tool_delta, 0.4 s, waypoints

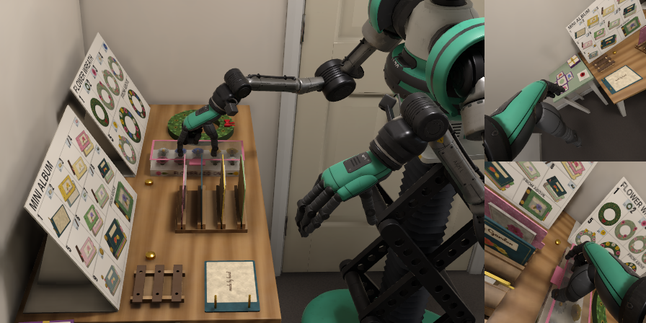R -93 837 1433, 0 100 -1, -100 0 -5, 49, tips 15 3 124, 15 91 126, 6 44 74, -10 40 66, -21 39 59. L 176 598 816, 0 100 0, 99 0 11, 96, tips 15 12 123, 21 -106 124, 4 -106 125, -13 -107 122, -28 -104 102. Base. Camera 924, 2 52 86, 100 -3 0

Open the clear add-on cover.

R501500502499500500501t500500500i500501500m500500500r500500501l500500500 L500500500 B500500500
